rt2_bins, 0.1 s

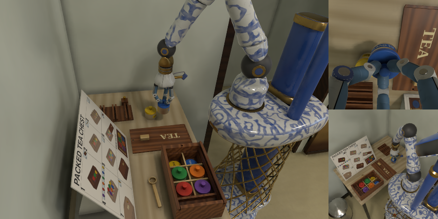R 353 -191 124, 0 0 -100, 61 79 0, 10, tips 0 -12 146, 13 8 146, -10 6 145. Base. Camera 731 631 759, -34 -72 -60, -92 39 5

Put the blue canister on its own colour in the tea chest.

0 128 141 138 128 128 125 255 128 128 128 128 128 128 128 128 128 128 128 128
